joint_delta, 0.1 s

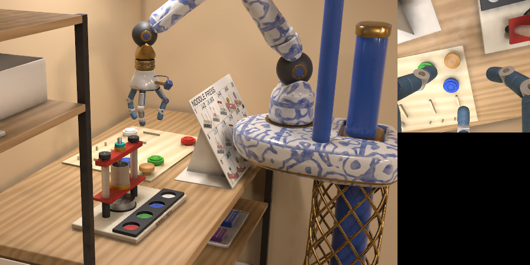R joints -28 28 3 101 -1 51 -12, 459 237 211, 0 0 -100, 72 70 0, 70, tips 0 -47 146, 36 20 147, -36 20 147. Torso joints 595. Base. Camera -263 1782 725, 32 -90 -31, -94 -34 3

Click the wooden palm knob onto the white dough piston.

R524522494525502453482491t500505500i492496498m508497499 B500500500
